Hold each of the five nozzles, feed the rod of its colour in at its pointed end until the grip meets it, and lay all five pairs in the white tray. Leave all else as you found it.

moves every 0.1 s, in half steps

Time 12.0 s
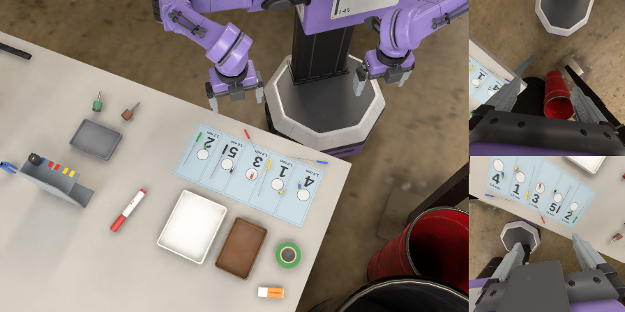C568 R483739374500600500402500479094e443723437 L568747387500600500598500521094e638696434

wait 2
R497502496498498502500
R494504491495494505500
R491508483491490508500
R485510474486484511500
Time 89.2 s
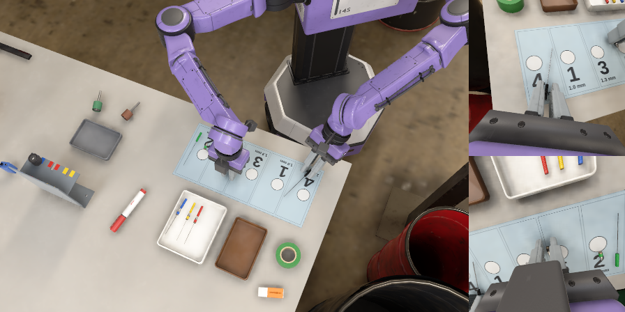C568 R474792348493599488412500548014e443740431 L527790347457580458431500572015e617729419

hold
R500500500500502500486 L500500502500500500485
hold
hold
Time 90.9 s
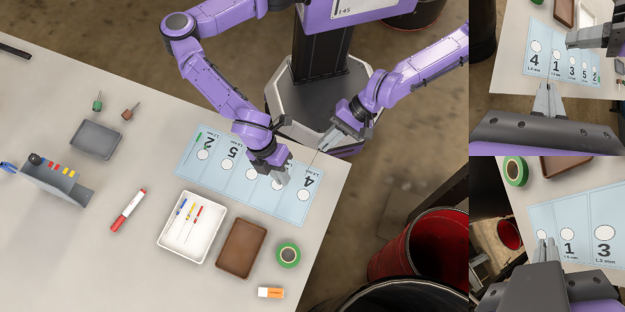C568 R513776337537587468421548538006e447738425 L536774360439571466422453542005e640721420

R600474471481496467500 L512474510513480534500
R568482481487496476500 L502484500508486523500
L499492494
hold
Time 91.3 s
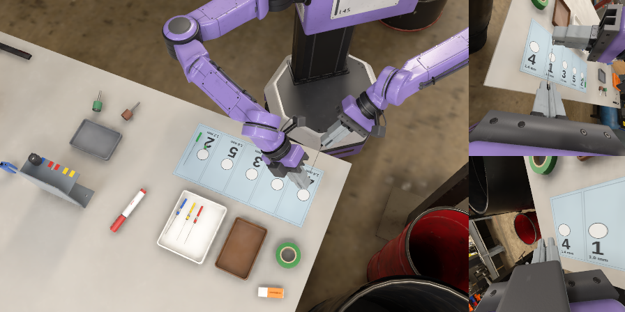C568 R523773334548580463427560533006e449738422 L537771361433565465426442534005e646722421

hold
hold
hold
L500500498
L497500496
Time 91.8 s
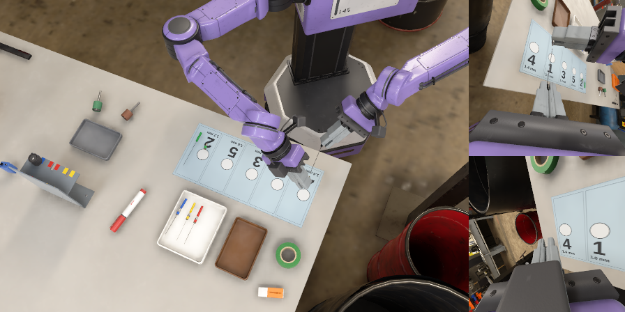C568 R524773334549579463427560533006e449738422 L537771361433565465426442534005e646722421

R500498500 L497500496
Re500510498
hold
hold
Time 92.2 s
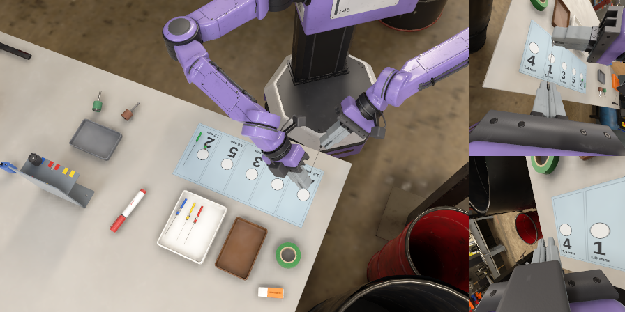C568 R524773334548579463427560533006e449739422 L536771360433565465426442534005e645722421

hold
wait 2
L500498498
L499498496
L499498494
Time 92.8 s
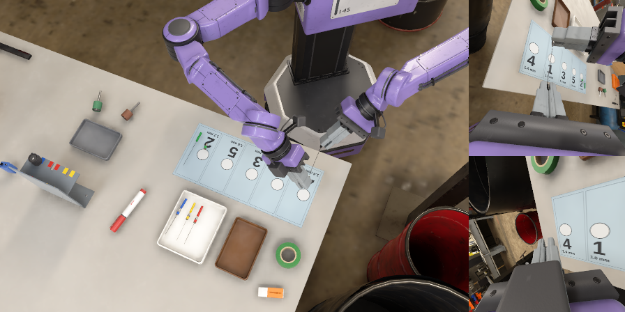C568 R524773334548579463427560533006e449739422 L536771360433565465426442534005e645722421

L499498494
L499498494
L497500494
hold
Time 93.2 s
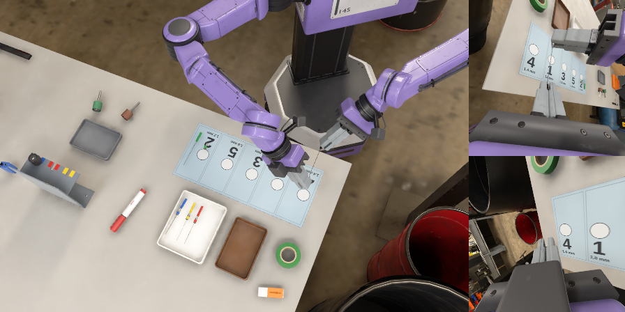C568 R524773334548579463427560533006e449739422 L536771359433565465426442534005e645723421

hold
hold
hold
R500500500500500500509 L499498496500500502509
